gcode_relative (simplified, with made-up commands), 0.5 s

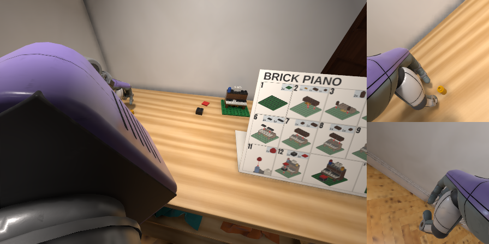R 454 -490 327, 0 0 -100, 76 -65 0, 7, tips 17 31 107, 18 63 108, 6 44 74, -10 40 66. L 215 660 51, 0 0 -100, -79 -62 0, 17, tips 15 -25 124, 15 -69 126, 6 -44 74, -10 -40 65. Base. Head 60 40. Camera 171 74 393, 38 66 -64, 87 -50 0

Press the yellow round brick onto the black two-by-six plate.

T1 G91 G1 X0.0 Y0.0 Z0.0 A0.0 B0.0 C0.0 S6.5
T2 G91 G1 X9.3 Y-8.4 Z-27.7 A0.0 B0.0 C0.0 S16.6
